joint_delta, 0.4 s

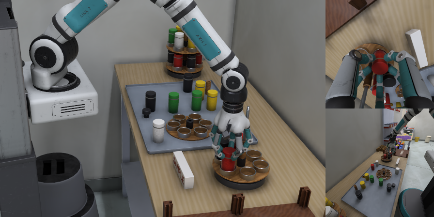R joints 35 37 101 4 40 -125, 521 -305 118, 5 2 -100, 5 100 2, 45, tips 0 -30 146, 28 -9 146, 18 25 146, -18 25 146, -29 -9 146. Torso joints 719. Base. Camera -131 -1327 873, 34 82 -46, 93 -37 3

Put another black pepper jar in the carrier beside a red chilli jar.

R500499500500501500505t500497501i504499501m502502501r498502501l497498500 B500500500
